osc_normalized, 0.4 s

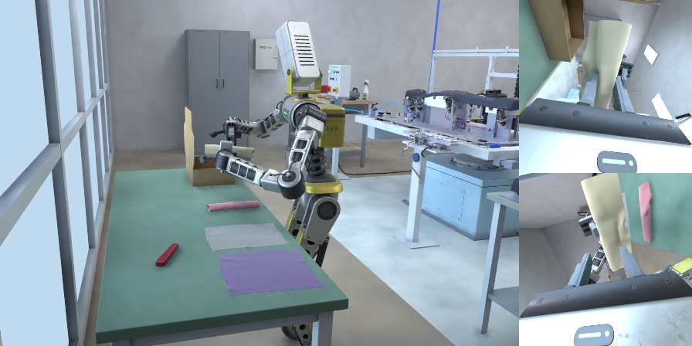R 337 -44 227, 2 98 -21, 0 -21 -98, 50. L 367 36 207, -4 -100 1, -10 1 99, 28. Base. Camera 424 1893 580, -10 -96 -25, -99 10 2

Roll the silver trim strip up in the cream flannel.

[0.002, 0.049, 0.006, 0.045, 0.007, 0.000, 0.09, 0.031, 0.007, 0.036, -0.222, 0.153, 0.034, 0.61, 0.000, 0.000, 0.000]
